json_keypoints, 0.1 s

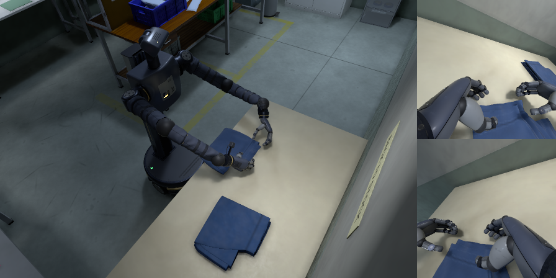R 719 -47 867, -16 82 -56, 97 3 -24, 54, tips 15 12 125, 21 81 125, 4 82 125, -13 82 122, -28 84 110. L 717 97 867, -12 -82 -55, -97 -3 26, 55, tips 15 -12 125, 21 -82 125, 4 -82 126, -12 -82 122, -28 -84 110. Base. Camera 1153 -858 2147, -42 48 -77, 80 59 -7
{"right": {"points": [738.7, -144.5, 933.6, 683.2, -47.8, 875.8, 755.3, -45.7, 858.0], "thumb": [14.8, 12.2, 124.5], "index": [21.3, 81.2, 125.4], "middle": [3.7, 81.8, 125.4], "ring": [-12.6, 81.8, 122.0], "little": [-27.5, 84.4, 109.6]}, "left": {"points": [732.2, 196.3, 933.5, 681.3, 96.3, 876.9, 753.3, 98.3, 857.7], "thumb": [15.0, -12.1, 124.5], "index": [20.9, -81.7, 125.1], "middle": [3.7, -81.6, 125.6], "ring": [-12.4, -81.8, 121.5], "little": [-27.5, -84.1, 109.5]}, "base": [0.0, 0.0, 0.000]}

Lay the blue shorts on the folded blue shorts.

{"right": {"points": [735.9, -153.6, 940.5, 680.6, -56.9, 880.7, 758.2, -55.5, 864.1], "thumb": [14.8, 9.4, 124.5], "index": [21.3, 83.2, 125.4], "middle": [3.7, 83.4, 125.4], "ring": [-12.5, 84.5, 122.0], "little": [-27.5, 85.4, 109.6]}, "left": {"points": [731.5, 203.7, 940.3, 679.0, 104.5, 882.2, 755.9, 106.5, 863.3], "thumb": [15.1, -10.4, 124.5], "index": [20.9, -83.4, 125.1], "middle": [3.7, -83.2, 125.6], "ring": [-12.4, -83.8, 121.5], "little": [-27.8, -86.6, 109.5]}, "base": [-0.2, 0.0, 0.000]}
